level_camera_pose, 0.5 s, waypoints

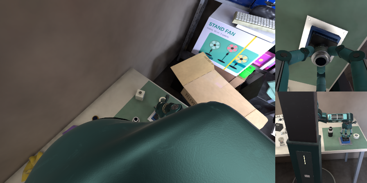R 156 834 254, 0 100 0, 64 0 -77, 32, tips 0 -25 153, 21 12 152, -20 12 152. Base. Camera 915, 0 89 46, 100 0 0
R539709313500600500564500423032t500500500i500500500m500500500 B500500500

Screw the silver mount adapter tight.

R539708313500600500470500405016t500520491i477486487m522486488
